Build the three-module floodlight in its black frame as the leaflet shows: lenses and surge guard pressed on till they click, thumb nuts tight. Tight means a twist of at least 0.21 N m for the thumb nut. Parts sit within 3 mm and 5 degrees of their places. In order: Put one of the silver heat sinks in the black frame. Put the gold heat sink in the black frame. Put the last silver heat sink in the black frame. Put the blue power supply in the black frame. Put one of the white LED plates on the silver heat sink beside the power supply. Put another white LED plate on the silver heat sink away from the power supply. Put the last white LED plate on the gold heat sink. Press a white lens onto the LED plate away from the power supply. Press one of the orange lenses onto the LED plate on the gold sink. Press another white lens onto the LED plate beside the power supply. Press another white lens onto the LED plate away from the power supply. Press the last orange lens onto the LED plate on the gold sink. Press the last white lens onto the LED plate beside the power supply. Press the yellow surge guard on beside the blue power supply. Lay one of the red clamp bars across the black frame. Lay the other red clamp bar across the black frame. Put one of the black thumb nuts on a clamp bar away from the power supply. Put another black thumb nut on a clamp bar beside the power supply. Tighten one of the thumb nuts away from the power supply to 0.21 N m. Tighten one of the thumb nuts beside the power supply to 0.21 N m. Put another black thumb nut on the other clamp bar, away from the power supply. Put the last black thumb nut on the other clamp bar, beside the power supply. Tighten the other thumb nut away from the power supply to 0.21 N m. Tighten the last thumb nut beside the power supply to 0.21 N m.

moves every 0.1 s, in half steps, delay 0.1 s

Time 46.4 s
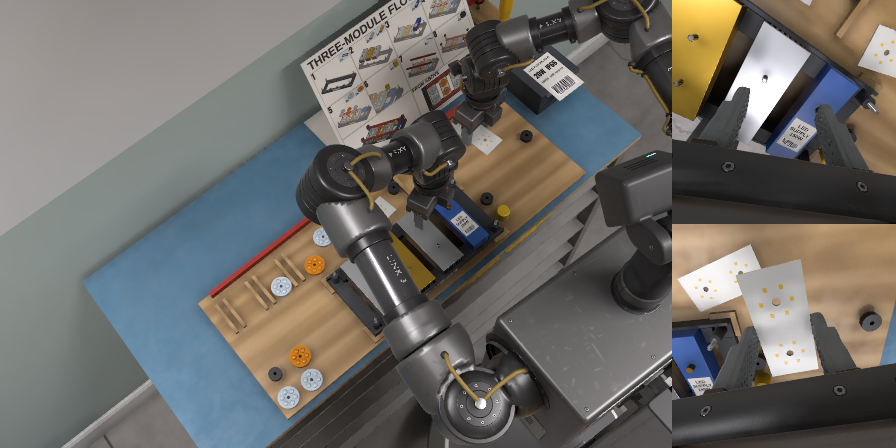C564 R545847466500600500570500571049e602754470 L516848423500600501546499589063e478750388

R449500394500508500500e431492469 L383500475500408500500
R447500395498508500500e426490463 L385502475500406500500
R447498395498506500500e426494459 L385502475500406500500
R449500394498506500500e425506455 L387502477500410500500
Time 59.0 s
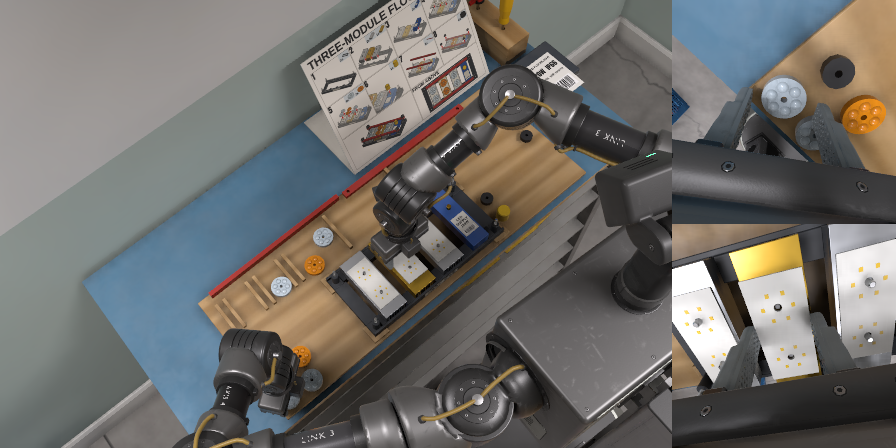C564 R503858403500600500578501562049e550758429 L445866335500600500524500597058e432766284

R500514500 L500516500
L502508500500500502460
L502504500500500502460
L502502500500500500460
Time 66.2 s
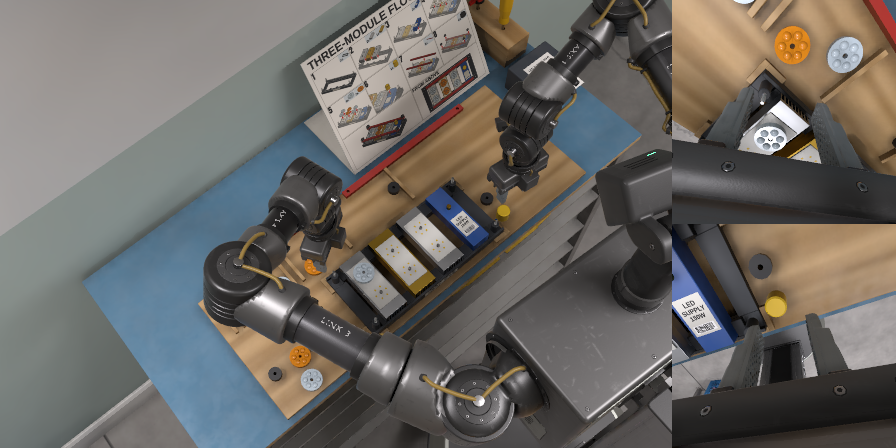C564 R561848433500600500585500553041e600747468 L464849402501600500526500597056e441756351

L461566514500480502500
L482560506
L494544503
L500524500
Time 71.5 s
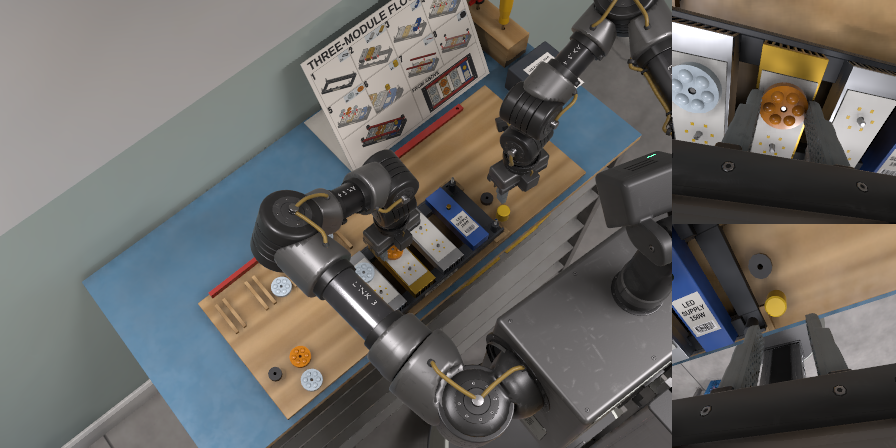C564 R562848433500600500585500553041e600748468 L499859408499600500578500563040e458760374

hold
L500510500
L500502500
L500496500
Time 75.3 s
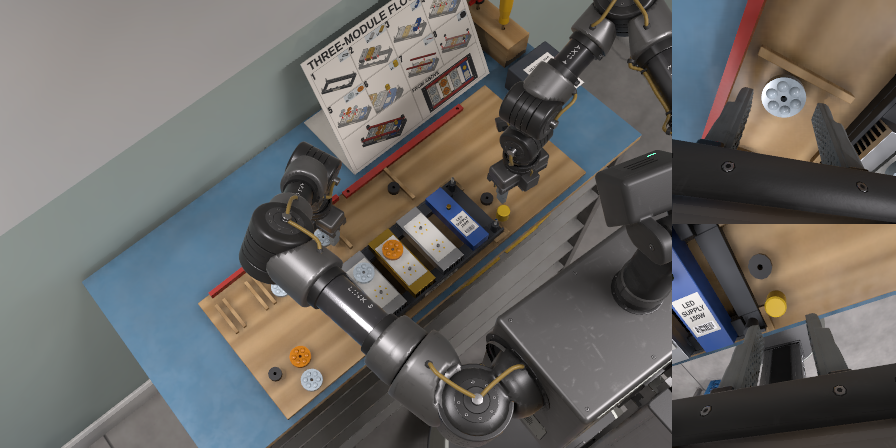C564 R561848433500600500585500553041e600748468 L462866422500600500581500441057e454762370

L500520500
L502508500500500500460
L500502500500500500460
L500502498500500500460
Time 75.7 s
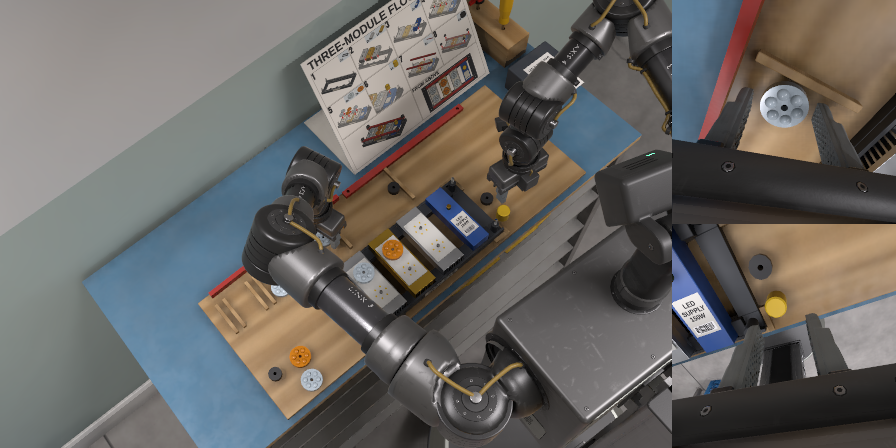C564 R561848433500600500585500553041e600748468 L462870422500600500581500441057e455765371

L500502500500500500460
L500502500500500500460
L500502500500500500490
L500502500500500500490
L500502500500500500490
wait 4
L500482500
L504460500
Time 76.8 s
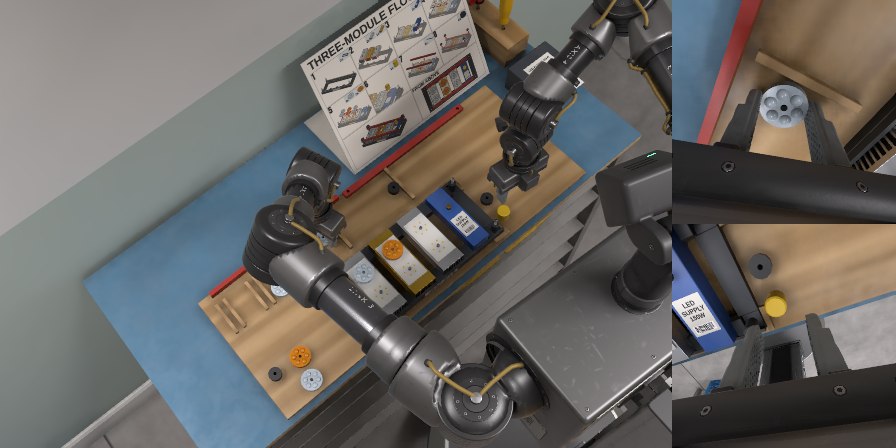C564 R561848433500600500585500553041e600748468 L462870422500600500581500441042e455765371

L516430500500498500500
L536416498500490500500
L568422499500458500500
L596444497500426500500
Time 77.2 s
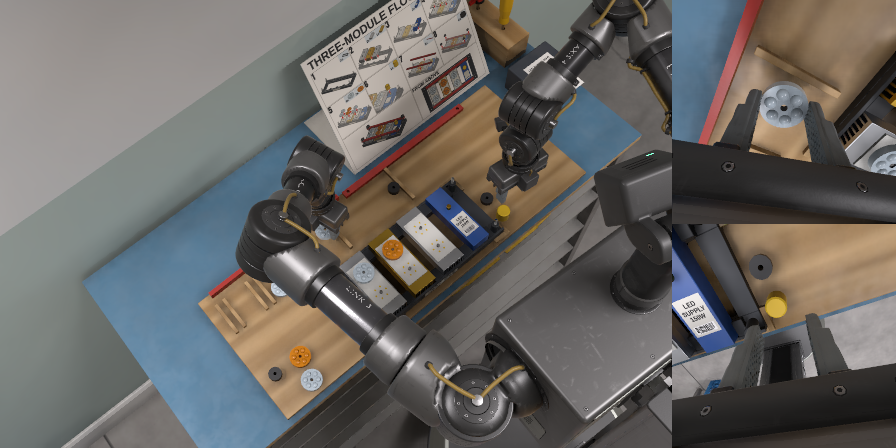C564 R561848433500600500585500553041e600748468 L465858422500600501582500443042e454757369

L612470497498410500500
L616486499498408500500
L620498498500416498500e545510544
L620502498500420500500e553500549
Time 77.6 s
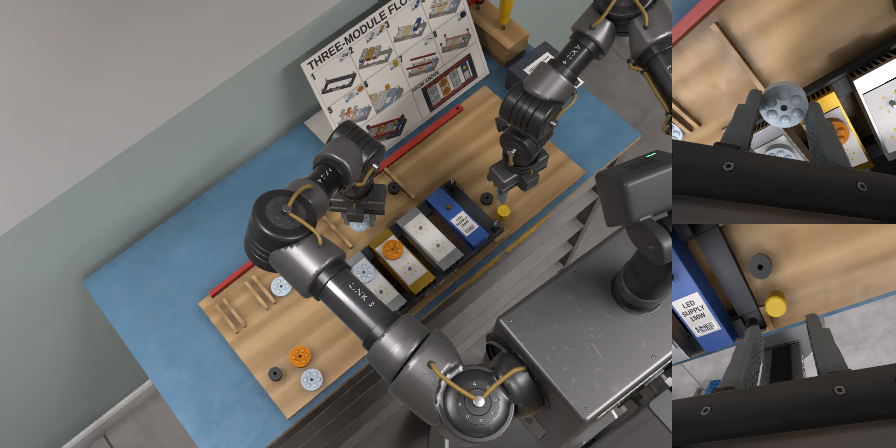C564 R561848433500600500585500553041e600748468 L486850421499600500600501496042e458756373

L614508497500422500500e555506549
L602516498500424500500e557514547
L576524499500440498500e544510534
L542526500500464498500e530506521
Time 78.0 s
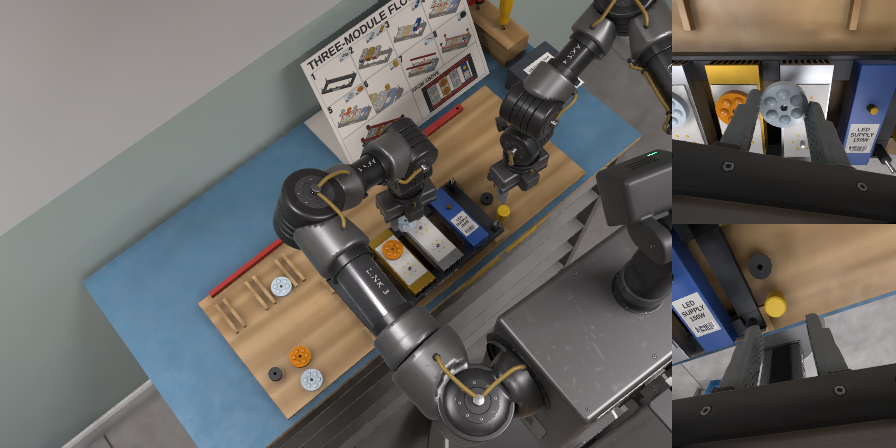C564 R562848433500600500585500553041e600747468 L509852420499600500587501549042e469757383

L516516498500484498500e513504509
L504506498500494500500e502506502
L500500500
hold
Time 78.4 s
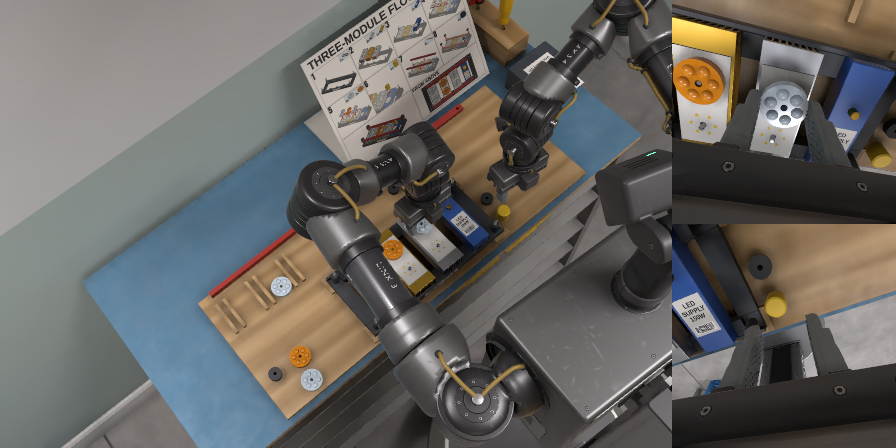C564 R561848433500600500585500553041e600747468 L515855420500600500578500563042e473758386

hold
hold
hold
R504500504 L498504498
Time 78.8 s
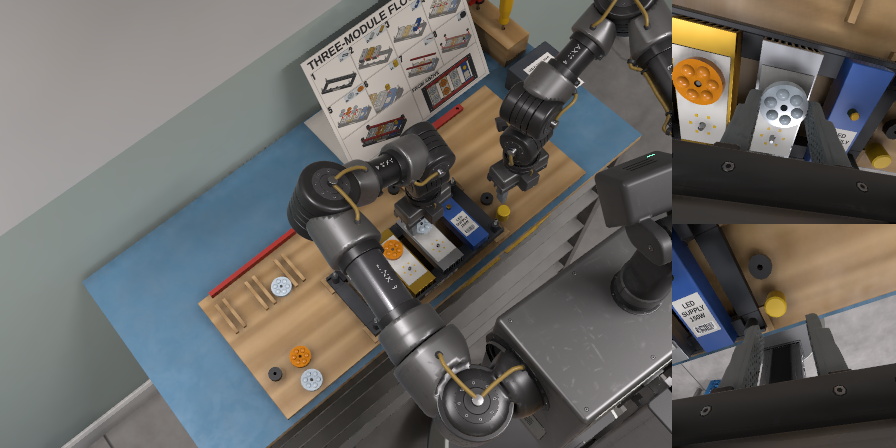C564 R561848433500600500585500553041e600748468 L515855420500600500578500563042e473759386

R507500505 L498510496
L498516498
R502500502 L500520498
L500520500
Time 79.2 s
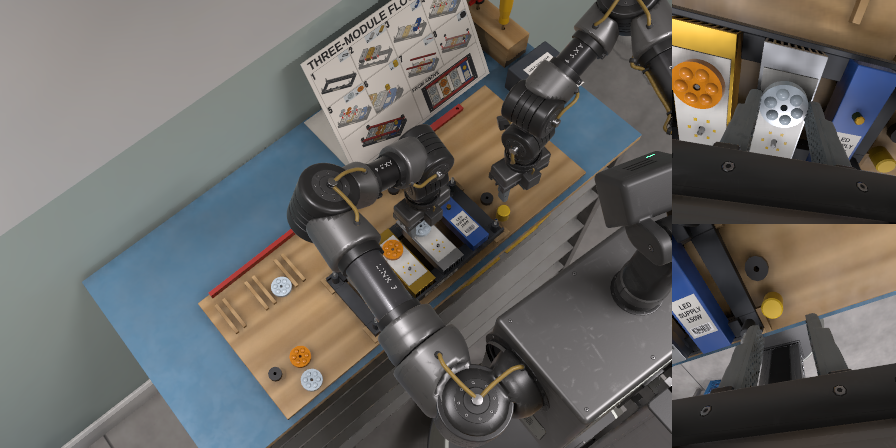C564 R562848434500600500585500553041e601748469 L514858420500600500578500563042e473760386

L500518500
L500520500
hold
L500510498
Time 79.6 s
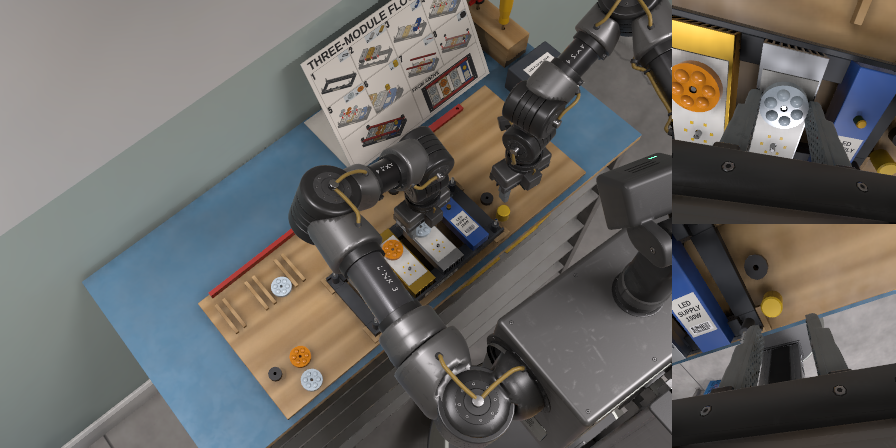C564 R563848433500600500585500553041e601748469 L514859420499600501578500563042e473762386

L500500498
L500494498
L500490500
hold
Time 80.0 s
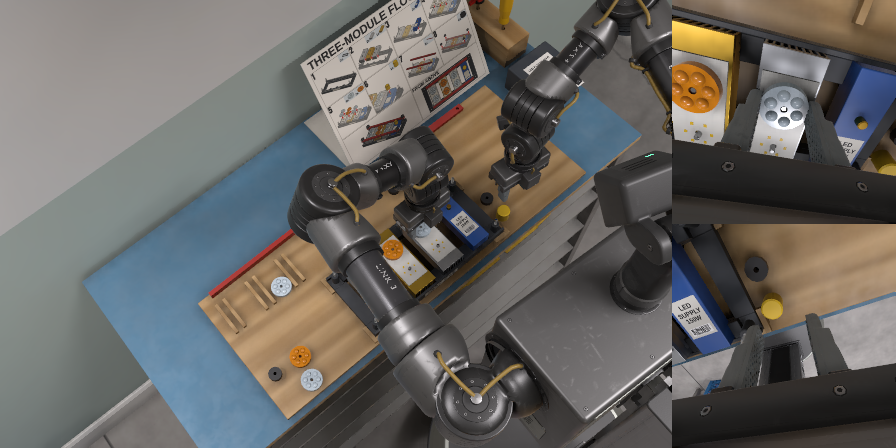C564 R562848434500600500585500553041e601748469 L514859420500600500578500563041e473762386

hold
L500496500
hold
hold
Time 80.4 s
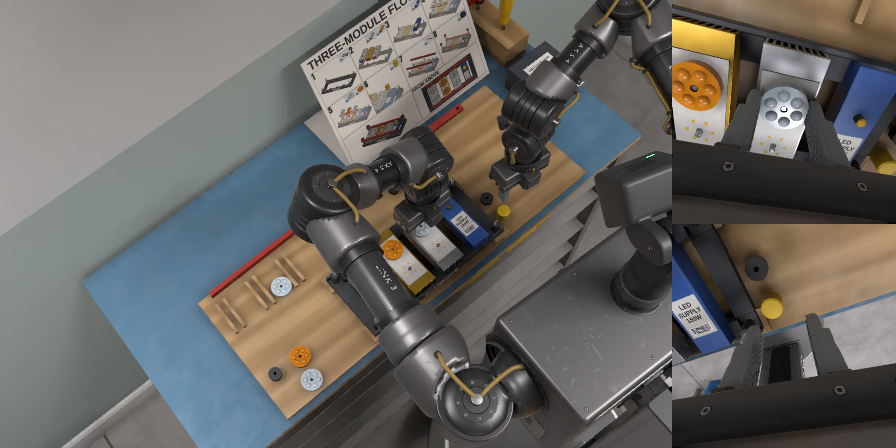C564 R562848434500600500585500553041e601748469 L515858420500600500578500563041e473761386

L500502500
L500508500500500500512
hold
hold
L500498498
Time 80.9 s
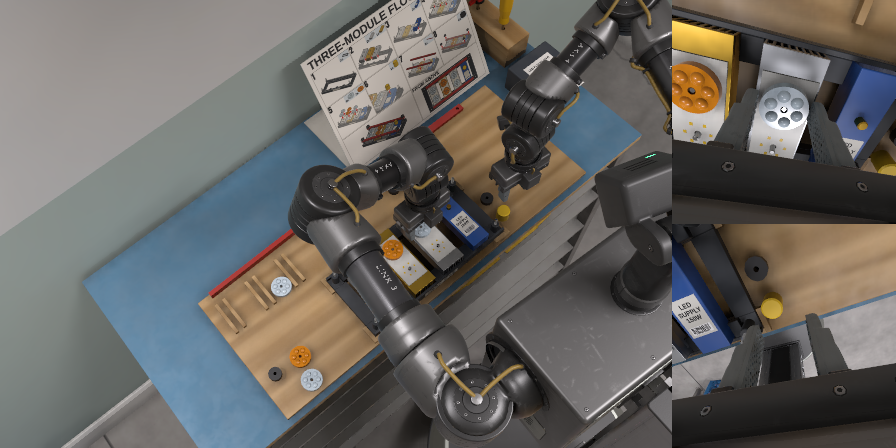C564 R562848434500600500585500553041e601748469 L514859420500600500578500563048e473762386

L500496498
L500480500
L498462498
L488442483
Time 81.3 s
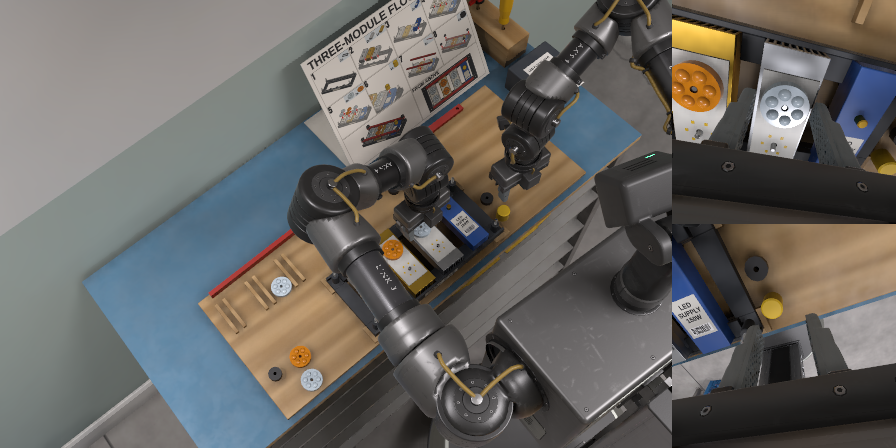C564 R562848434500600500585500553041e601748469 L514858420500600500578500563053e473761386

L474436464500500500504
L454456436
L437482416e425480435
L428500405e422488425
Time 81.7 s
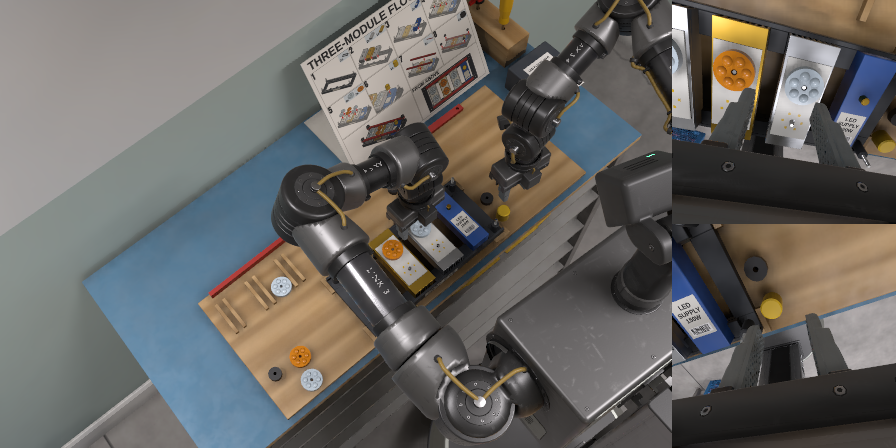C564 R563848434500600500585500553041e601748469 L509847413500600500578500563056e465753380

L426502403
L428502403
L428498403
L428498403
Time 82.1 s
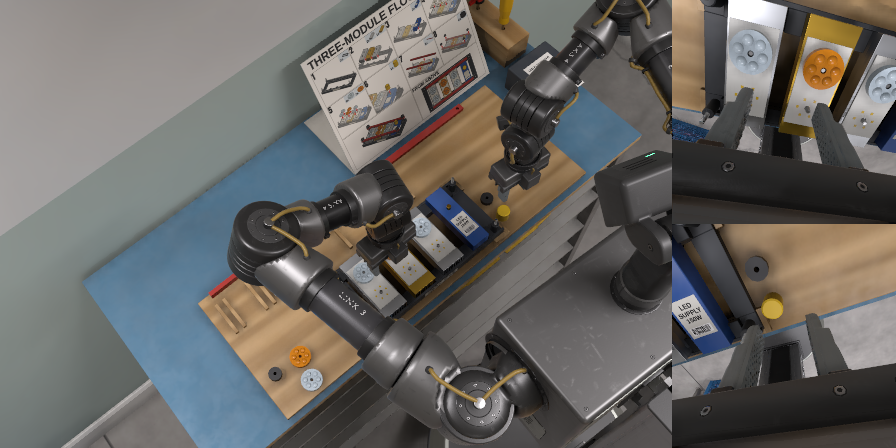C564 R562848434500600500585500553041e601748469 L496847396500600500578500563057e450751363

L428500403e441498391
L428500405e448498384
L428500405e453502374
L430502404e458508363
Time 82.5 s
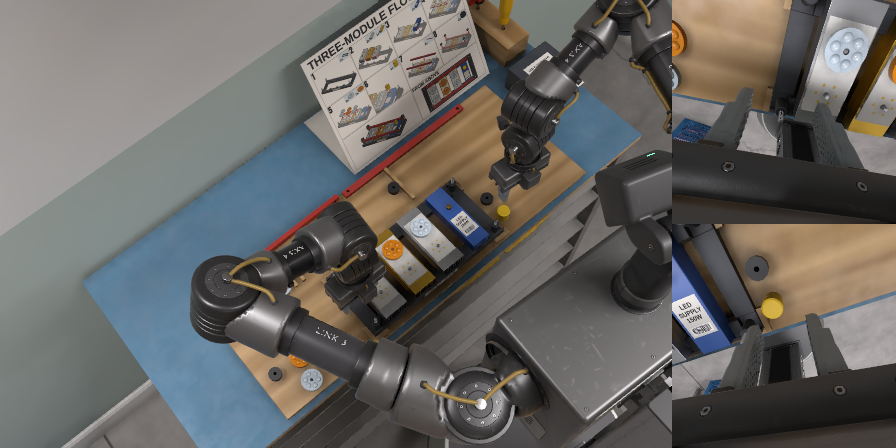C564 R562848434500600500585500553041e601748469 L480846374500600501578500563057e437751341

L428504403e470514358
L431516406e481518363
L433530410
L447550427
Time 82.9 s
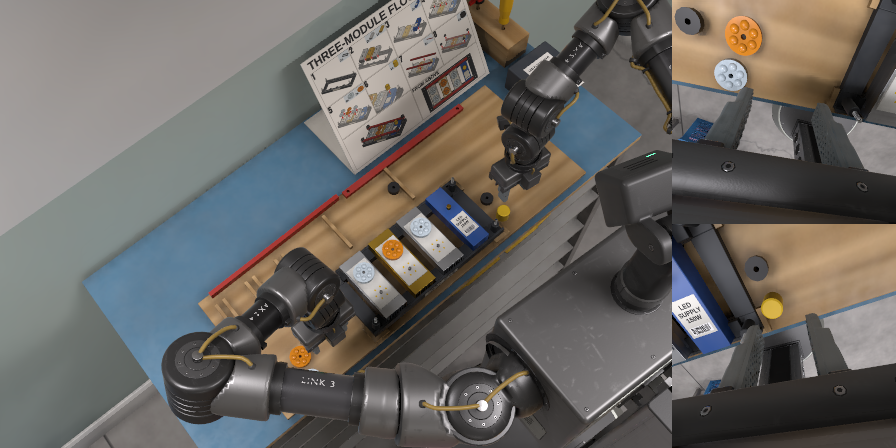C564 R562848434500600500585500553041e601748469 L465848355500600500578500563057e430754312

L461564448
L479562472
L491548489
L498524500
